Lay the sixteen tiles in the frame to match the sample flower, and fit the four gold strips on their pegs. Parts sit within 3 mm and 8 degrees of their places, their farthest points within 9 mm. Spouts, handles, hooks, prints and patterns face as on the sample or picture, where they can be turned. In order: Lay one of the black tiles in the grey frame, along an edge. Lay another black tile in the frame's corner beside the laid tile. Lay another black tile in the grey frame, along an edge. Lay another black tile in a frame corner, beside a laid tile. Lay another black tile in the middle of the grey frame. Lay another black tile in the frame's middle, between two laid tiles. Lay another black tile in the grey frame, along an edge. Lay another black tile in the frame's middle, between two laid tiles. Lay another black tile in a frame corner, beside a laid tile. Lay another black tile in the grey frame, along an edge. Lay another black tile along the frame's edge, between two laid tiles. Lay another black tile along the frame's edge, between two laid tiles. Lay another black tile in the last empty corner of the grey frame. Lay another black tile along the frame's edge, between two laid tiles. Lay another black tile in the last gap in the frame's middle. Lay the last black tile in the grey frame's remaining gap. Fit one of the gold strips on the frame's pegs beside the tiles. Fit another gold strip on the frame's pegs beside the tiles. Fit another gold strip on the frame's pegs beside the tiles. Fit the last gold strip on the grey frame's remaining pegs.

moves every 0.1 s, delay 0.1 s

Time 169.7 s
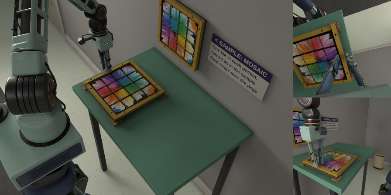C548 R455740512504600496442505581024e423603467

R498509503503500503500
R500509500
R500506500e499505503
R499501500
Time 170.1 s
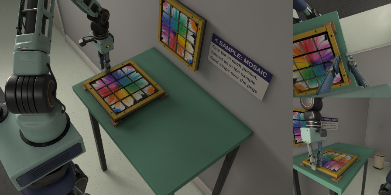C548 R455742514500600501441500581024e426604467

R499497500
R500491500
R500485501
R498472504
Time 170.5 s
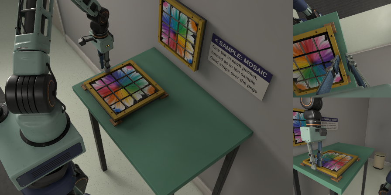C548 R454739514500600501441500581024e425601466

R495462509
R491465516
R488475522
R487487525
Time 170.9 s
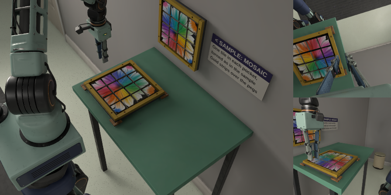C548 R452726519500600501441499581024e421596462

R488495522
R491502515
R495504509
R498504504
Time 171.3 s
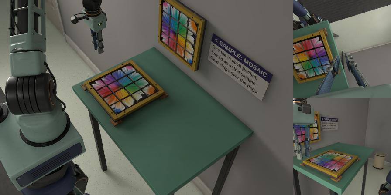C548 R447724527500600500441500581024e419600464

hold
hold
hold
hold
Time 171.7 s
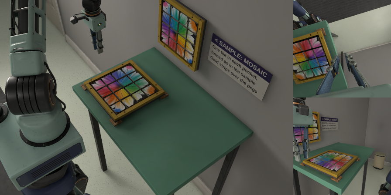C548 R447725528500600500441500581024e419600465

hold
hold
hold
hold
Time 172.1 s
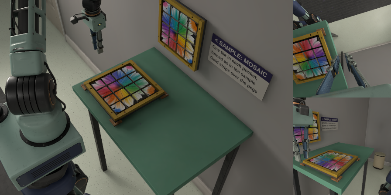C548 R447725528500600501441500581024e419600465

hold
hold
hold
hold
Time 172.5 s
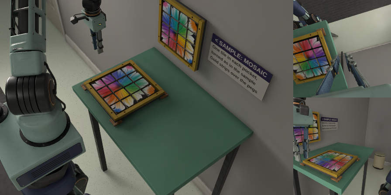C548 R447725528500600501441500581024e419600465

done
